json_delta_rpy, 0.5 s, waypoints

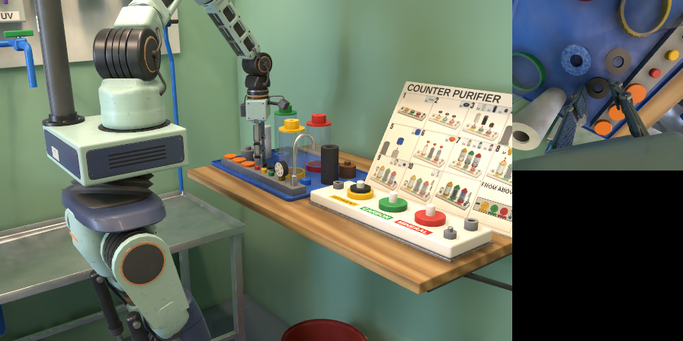R 501 237 28, -1 -1 -100, -67 -74 1, 46. Base. Camera -385 -1095 479, 52 80 -29, 83 -56 -3

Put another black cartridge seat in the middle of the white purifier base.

{"arm": {"position": {"x": -3.4, "y": -4.8, "z": 52.6}, "grip": 0.27}}
